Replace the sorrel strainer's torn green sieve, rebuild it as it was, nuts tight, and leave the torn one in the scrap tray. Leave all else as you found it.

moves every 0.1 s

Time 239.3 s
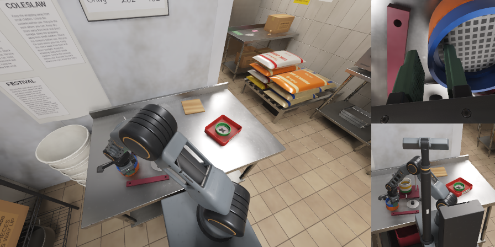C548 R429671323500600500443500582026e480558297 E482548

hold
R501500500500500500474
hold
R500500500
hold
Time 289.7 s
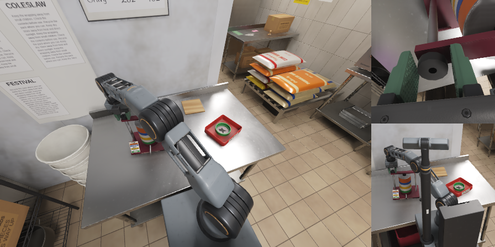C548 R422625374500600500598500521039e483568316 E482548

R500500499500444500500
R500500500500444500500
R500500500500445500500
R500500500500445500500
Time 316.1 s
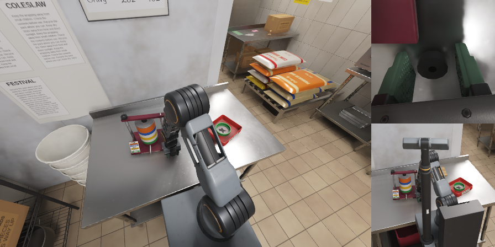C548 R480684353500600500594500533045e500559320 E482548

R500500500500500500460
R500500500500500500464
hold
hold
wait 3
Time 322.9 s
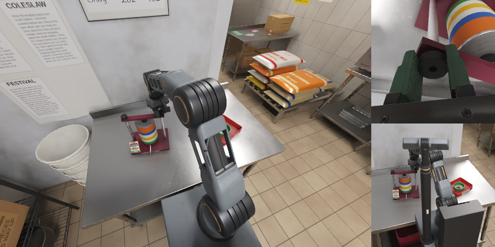C548 R467625381501600500427500432034e507549311 E482548

hold
hold
R500499499500498501500
R500499500500488500500
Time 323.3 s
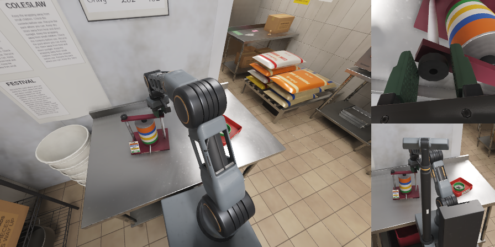C548 R467625381500600499429499430039e507549311 E482548

R500499500501475500500
R500500500501460500500
R500500500500449500500
R500500500500445500500
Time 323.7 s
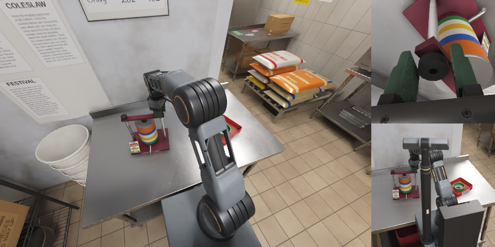C548 R467625381500600500484500401039e507549311 E482548

R500500500500445500500
R500500500500445500500
R500500500500445500500
R500500500500445500500
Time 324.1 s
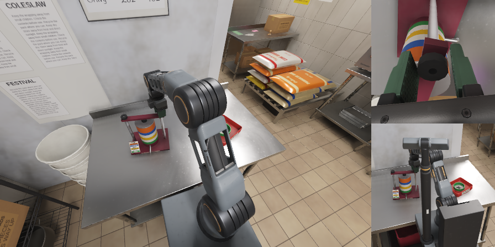C548 R467625381500600500561500421039e507549311 E482548

R500499500500444500500
R500499500500444500500
R500500500500444500500
R500500500500444500500
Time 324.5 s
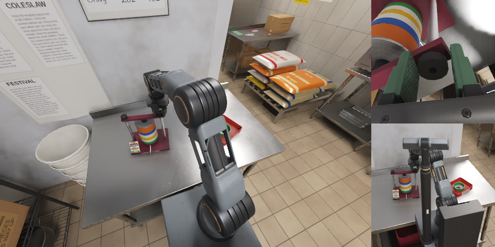C548 R467625381500600500600500492039e507549311 E482548

R500500500500444500500
R500500500500445500500
R500500500500445500500
R500500500500444500500
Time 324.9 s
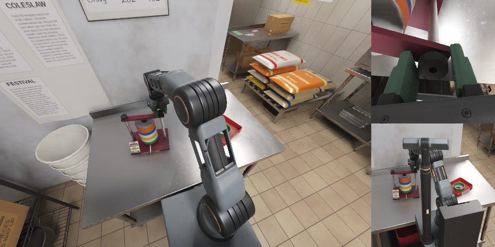C548 R467625381500600500574500567039e507549311 E482548

R500500500500444500500
R500500500500444500500
R500500500500445500500
R500500500501444500500
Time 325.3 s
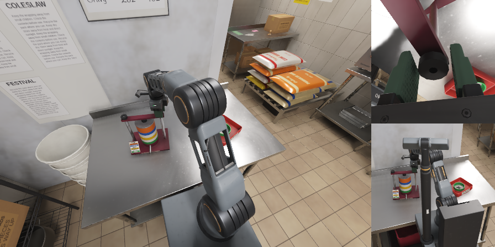C548 R467625381500600500501500600039e507549311 E482548

R500500500501444500500
R500499500500444500500
R500500500500445500500
R501500500500444500500
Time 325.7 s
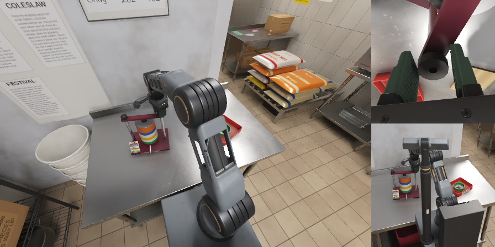C548 R467625380500600500426500568039e507549311 E482548

R501500500500444500500
R500500500500445500500
R500500500500446500500
R500500500500455500500
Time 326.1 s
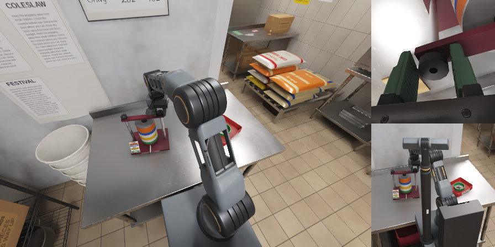C548 R467625380500600500400500495039e507549311 E482548

R500499500500466500500
R500500500500481500500
R500500500
R500500500500499500500
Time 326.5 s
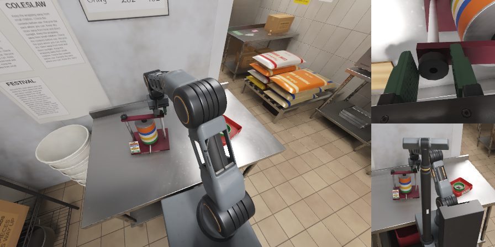C548 R467625381500600500404500471039e507549311 E482548

R500500500500500500461
hold
hold
hold
hold
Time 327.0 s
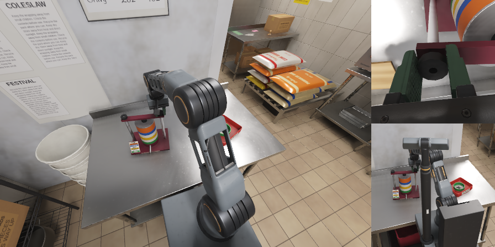C548 R467625381500600500404500471030e507549311 E482548

hold
R500500500500502500500
R500500500500512500500
R500500500500526500500
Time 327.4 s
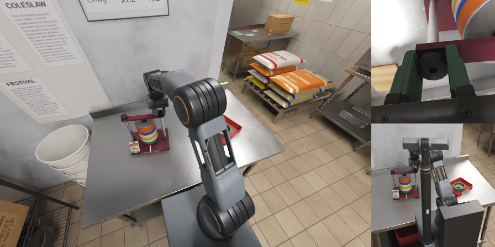C548 R467625381500600500401500483030e507549311 E482548

R500500500500540500500
R500500500500550500500
R500500500500554500500
R501500500500556500500
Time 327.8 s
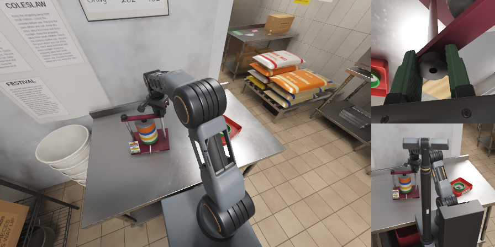C548 R467625381500600500416500554030e507549311 E482548

R501500500500556500500
R501500500500556500500
R501500500500556500500
R501500500500555500500
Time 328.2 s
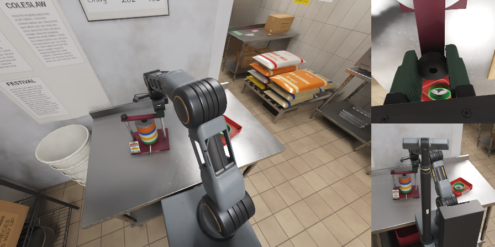C548 R467625381500600500483500598030e507549311 E482548

R501500500500556500500
R501500500500556500500
R501500500500556500500
R501500500500555500500
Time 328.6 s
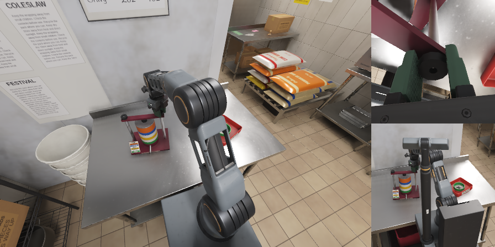C548 R467625381500600500561500579030e507549311 E482548

R501500500500556500500
R501500500500556500500
R501500500500555500500
R501500500500556500500
